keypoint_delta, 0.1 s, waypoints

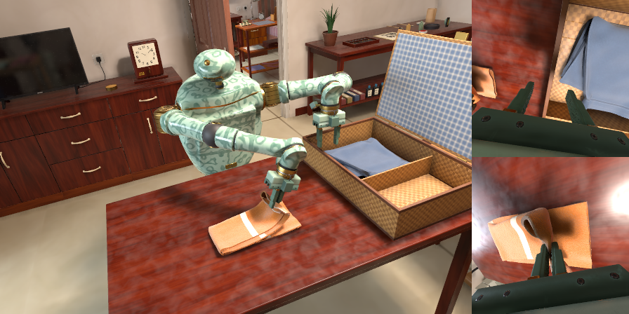R 57 746 906, -36 92 -15, 86 39 32, 7. L 291 641 1124, -4 99 -13, 95 8 29, 60. Base. Camera 1596, -5 51 86, 99 10 0

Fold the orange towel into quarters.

R507507499505502503498499500 L501500499499499501499499501 B500500500
